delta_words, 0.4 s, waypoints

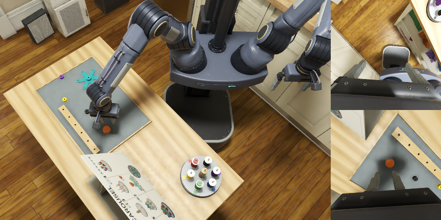R -191 1082 494, 1 100 0, -100 1 8, 34. L 513 890 560, 0 100 0, -100 0 -1, 110. Base. Camera 1185, 4 89 45, 100 -5 0

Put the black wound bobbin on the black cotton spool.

R left 119 down 51 away 82 tipaway 0 L left 1 tipaway 0 B500500500
